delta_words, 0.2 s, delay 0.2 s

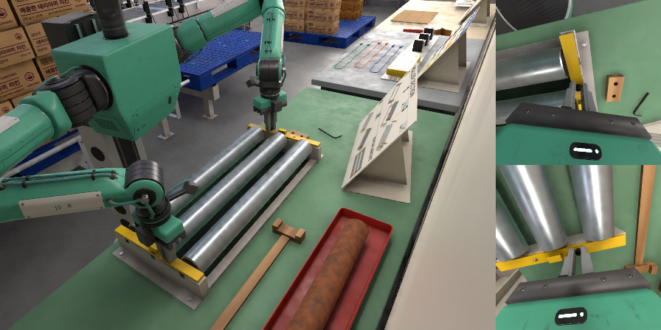R -217 592 475, 0 100 0, 79 -1 -61, 11. L 45 593 1023, 0 100 0, 82 0 57, 12. Base. Camera 1517, -4 59 80, 100 6 0

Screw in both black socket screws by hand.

R right 0 cw 12 close 11 L right 2 cw 12 close 12 B500500500
